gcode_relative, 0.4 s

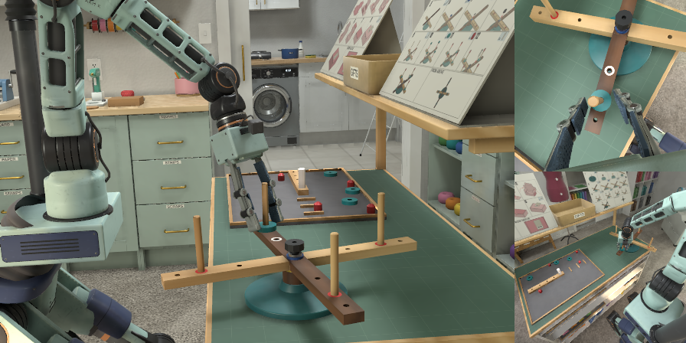R 426 -172 847, 26 -28 -92, -73 -68 0, 55. Base. Camera 336 -1324 1204, 7 97 -22, 100 -8 -4

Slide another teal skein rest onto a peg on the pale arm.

G91 G1 X-1.1 Y2.7 Z34.7 A-0.1 B-0.2 C0.0 S55.1
